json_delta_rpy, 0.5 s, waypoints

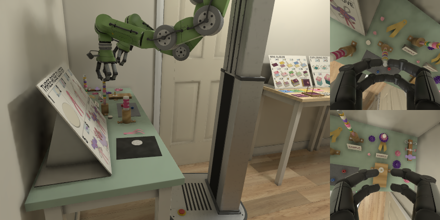R 531 -261 215, 42 -6 -91, 34 -91 22, 22, tips 18 -19 131, 18 19 131, -18 19 131, -18 -19 130. L 539 -10 160, 0 0 -100, 65 -76 0, 8, tips 19 12 130, 18 -13 130, -18 -5 130, -18 5 130. Base. Camera 336 1015 378, -8 -94 -33, -100 7 4

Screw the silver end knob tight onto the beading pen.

{"right": {"rotation": {"roll": -0.1, "pitch": 0.0, "yaw": 0.0}, "thumb": {"thumb_x": 0.0, "thumb_y": -0.1, "thumb_z": 0.0}, "index": {"index_x": 0.0, "index_y": 0.1, "index_z": -0.1}, "middle": {"middle_x": 0.0, "middle_y": 0.1, "middle_z": 0.4}, "ring": {"ring_x": 0.0, "ring_y": 0.6, "ring_z": -0.2}}, "left": {"position": {"x": -5.3, "y": 7.2, "z": 0.2}, "rotation": {"roll": -0.1, "pitch": 0.1, "yaw": -27.8}, "grip": 0.00, "thumb": {"thumb_x": -0.1, "thumb_y": -13.9, "thumb_z": -9.1}, "index": {"index_x": 0.0, "index_y": 21.9, "index_z": -15.3}, "middle": {"middle_x": 0.0, "middle_y": 20.5, "middle_z": -15.1}, "ring": {"ring_x": 0.0, "ring_y": -20.2, "ring_z": -15.7}}}
